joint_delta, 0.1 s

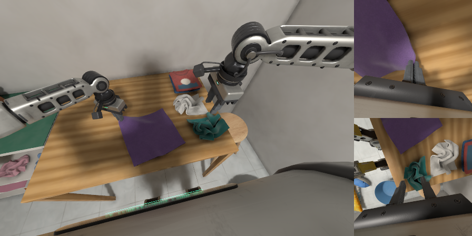R joints 93 61 -95 129 -92 80 -22, 359 -193 222, 9 10 -99, 100 -1 9, 39. L joints 68 36 -85 83 73 -81 19, 486 185 75, -1 0 -100, 48 88 0, 3. Torso joints 439. Base. Head -12 55. Camera 111 -15 541, 56 -12 -82, -21 -98 0

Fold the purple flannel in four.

R501500501500501501500500 L497513499458507519449502 B500500500
